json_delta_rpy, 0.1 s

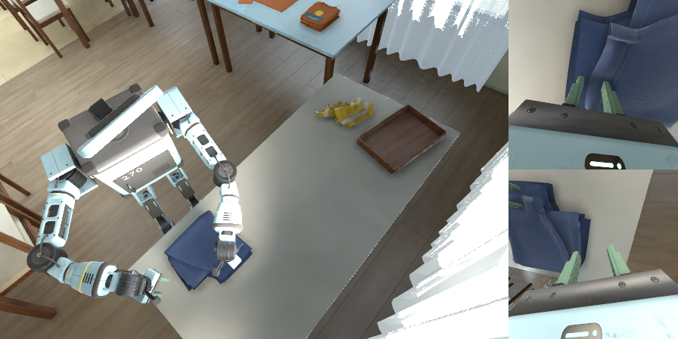R 554 -171 155, -3 25 -97, 48 -85 -23, 49. L 581 104 47, -16 -4 -99, -96 -22 16, 33. Base. Camera 1052 105 1404, -49 21 -84, 55 83 -11

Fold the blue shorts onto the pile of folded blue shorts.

{"left": {"position": {"x": -1.8, "y": 0.0, "z": 0.0}, "grip": 0.27}}
